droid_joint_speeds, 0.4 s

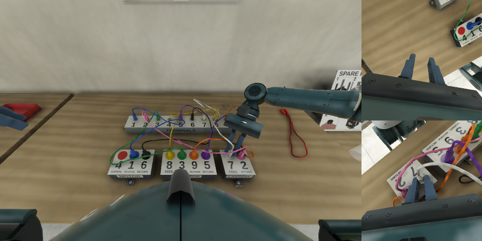R joints 93 52 -108 103 134 -85 -107, 328 -174 59, -61 37 -70, 52 86 0, 14. L joints 106 100 -79 118 108 -98 -20, 326 420 209, 25 -22 -94, -67 -74 0, 30. Torso joints 354. Base. Head 0 46. Camera 110 0 433, 70 0 -72, 0 -100 0

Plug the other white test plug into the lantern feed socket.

[0.00, 0.00, 0.00, 0.00, 0.00, 0.00, 0.00, 1.00, 0.00, 0.00, 0.00, 0.00, 0.00, 0.01, 0.00, 0.73, 0.002, 0.000, 0.000, 0.000, 0.00, 0.00]
